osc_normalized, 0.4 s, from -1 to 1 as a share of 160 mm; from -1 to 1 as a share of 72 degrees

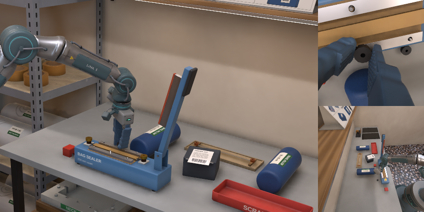R 444 -423 98, 8 9 -99, 67 74 12, 23. Base. Camera -1103 -1044 854, 90 27 -34, 31 -95 4

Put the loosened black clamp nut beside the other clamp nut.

[-0.057, 0.016, 0.003, -0.003, -0.003, 0.693, 0.99, 0.000, 0.000, 0.000]
